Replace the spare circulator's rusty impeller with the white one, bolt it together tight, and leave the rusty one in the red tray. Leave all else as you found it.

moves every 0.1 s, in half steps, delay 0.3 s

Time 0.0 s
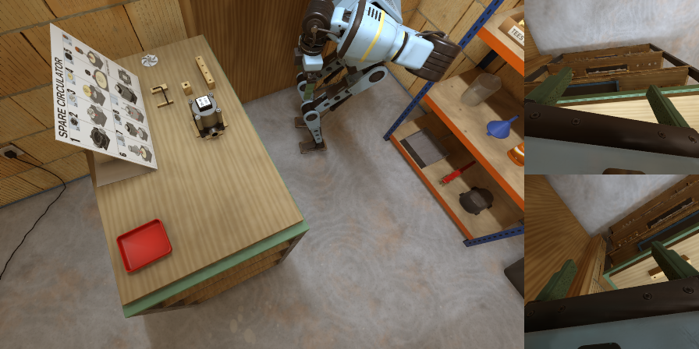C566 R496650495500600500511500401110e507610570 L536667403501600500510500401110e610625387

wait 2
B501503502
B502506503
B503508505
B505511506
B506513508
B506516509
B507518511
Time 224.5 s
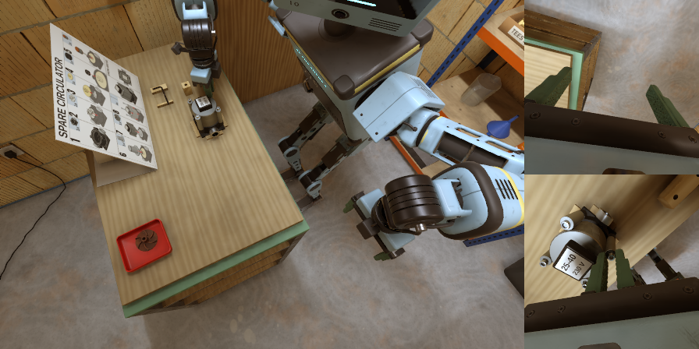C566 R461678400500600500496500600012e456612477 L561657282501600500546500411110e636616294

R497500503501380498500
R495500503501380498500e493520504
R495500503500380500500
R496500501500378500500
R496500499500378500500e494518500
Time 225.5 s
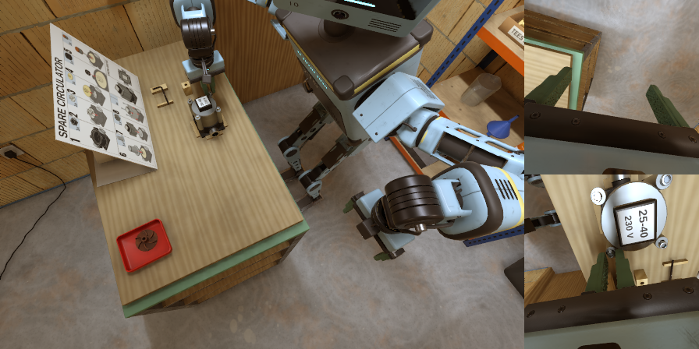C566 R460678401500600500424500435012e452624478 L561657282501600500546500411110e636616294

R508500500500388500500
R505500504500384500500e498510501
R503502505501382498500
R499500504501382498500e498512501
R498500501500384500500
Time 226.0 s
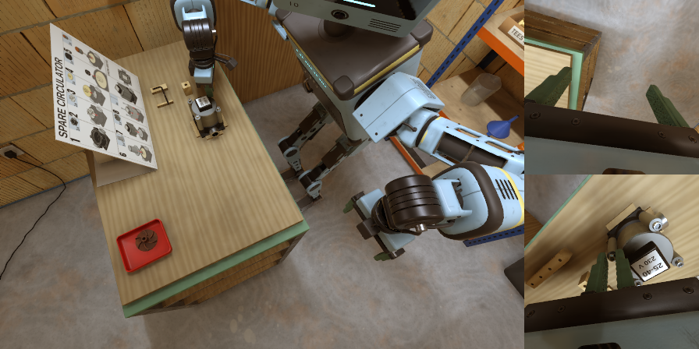C566 R461678400500600500521500402012e451626477 L561657282501600500546500411110e636616294

R497500497500384500500
R495500494500392500500e497510497
R497502495500434500500
R499500498500476500500
hold
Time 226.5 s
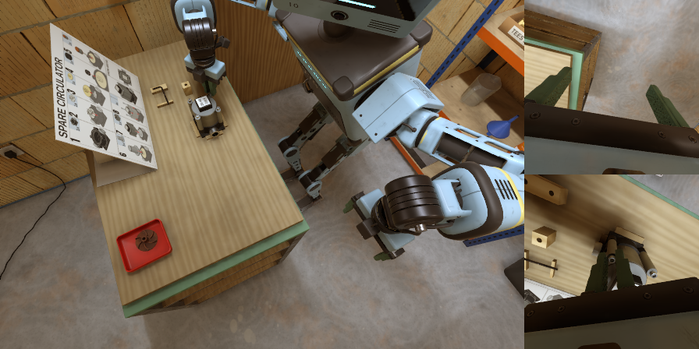C566 R461678401500600500596500473012e450630477 L561657282501600500546500411110e636616294

hold
R500498500500550500487
R500498500500600500500
R500498500500620500500e504484501
R500498500500620500500
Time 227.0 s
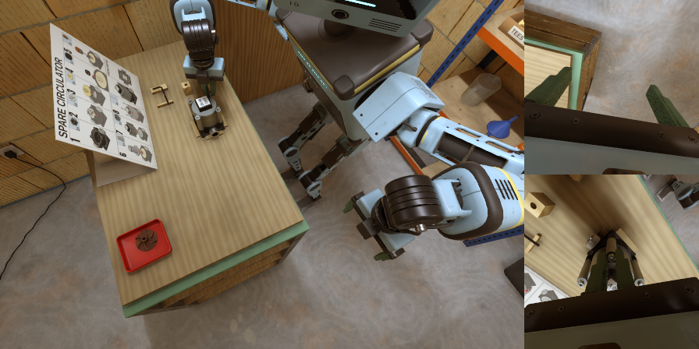C566 R461678400500600500599500489012e450630477 L561657282501600500546500411110e636616294

R500498500499620502500e505480504
R500498500499622502500
R500498500500622500500
R500498500500620500500e506480502
R500498500500620500500
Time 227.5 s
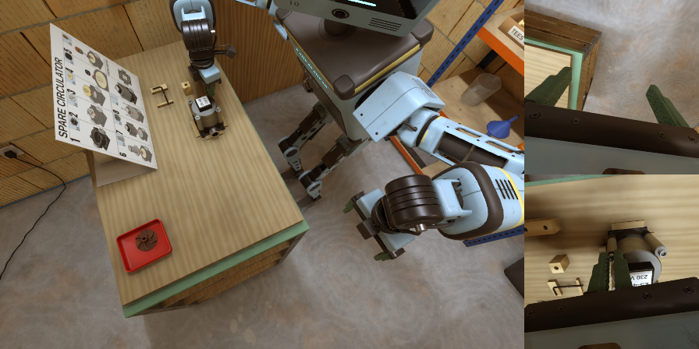C566 R461678400500600500535500406008e451626477 L561657282501600500546500411110e636616294

R500498500502620501500
R500498500502620501500e506478500
R500498500500622500500
R499498502499620502500
R499498502499620502500e509478498
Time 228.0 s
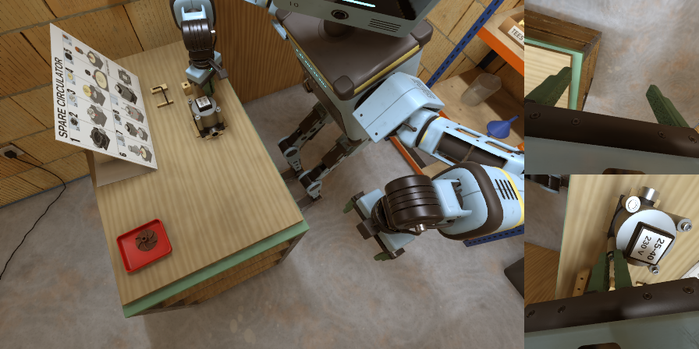C566 R461678400500600500423500436008e453621477 L561657282501600500546500411110e636616294

R500498500500620500500
R500498500500622500500e511474499
R500500500502622501500
R502500501502620501500
R502500501500620500500e511474497
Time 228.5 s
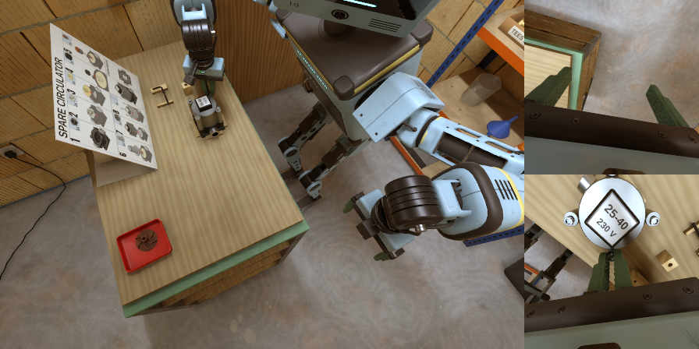C566 R461678400500600500405500531008e455615477 L561657282501600500546500411110e636616294

R502500501500620500500
R502500501500620500500
R502500501500620500500e514472494
R502500501500620500500
R502500501501604498510
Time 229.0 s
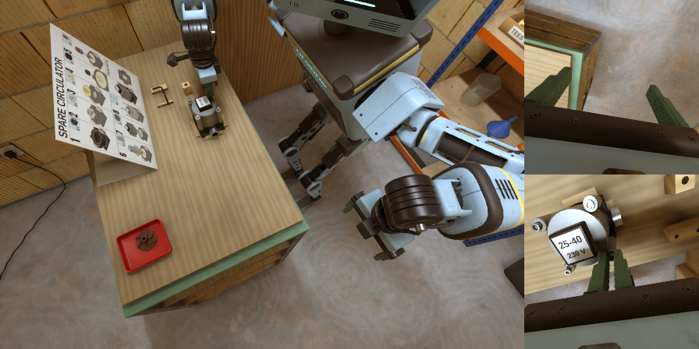C566 R461678400500600499486500599008e458609477 L561657282501600500546500411110e636616294

R500500500501522498504e491516502
R498498499500432500500
R500500500500388500500
R504500501500380500500
R505500504500380500500
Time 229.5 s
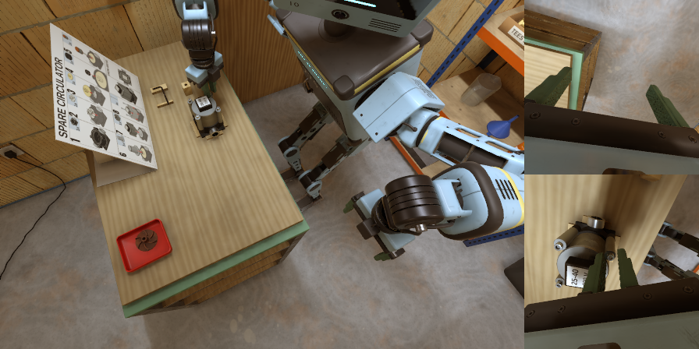C566 R461678400500600500537500593012e458609477 L561657282501600500546500411110e636616294

R505500506500380500500e492520506
R501500504500378500500
R497500503500378500500
R495502503500380500500e493520502
R496500501500380500500
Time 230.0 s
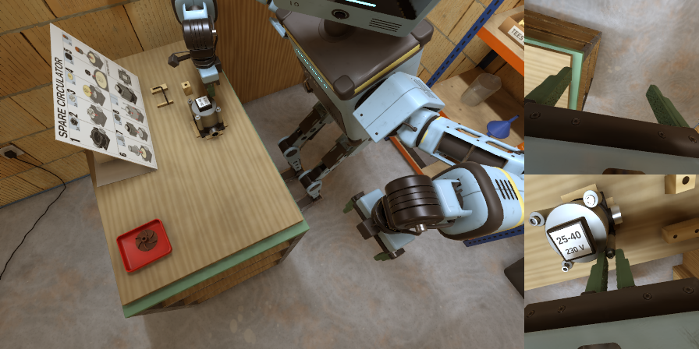C566 R462678401500600500433500574012e455616478 L561657282501600500546500411110e636616294

R498500499500380500500
R496500501501380498500e494518500
R496500499501378498500
R497500497498380499500
R499502496498380499500e495516494
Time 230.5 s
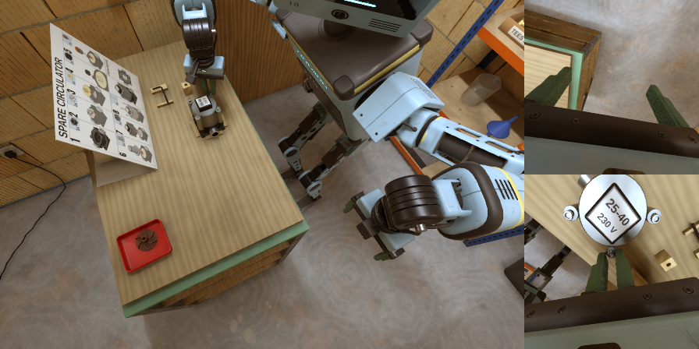C566 R461678401500600500401500483012e453621478 L561657282501600500546500411110e636616294

R502500494500380500500
R506498495500384500500e498504491
R507500498500388500500e499502496
R508500502500386500500
R505500506500382500500e498512501
